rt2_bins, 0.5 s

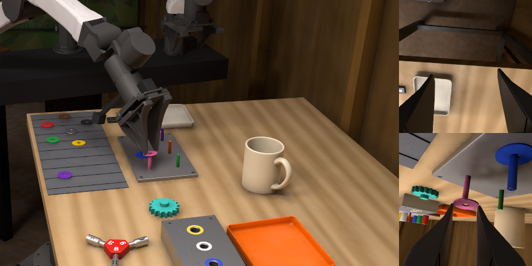R 666 -49 875, 72 23 -65, -35 93 -6, 28. L 308 207 963, 0 1 -100, -1 100 1, 75. Camera 1799 -567 1493, -79 44 -42, 46 89 7

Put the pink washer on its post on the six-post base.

0 130 127 121 128 128 128 170 128 128 128 128 128 128 0
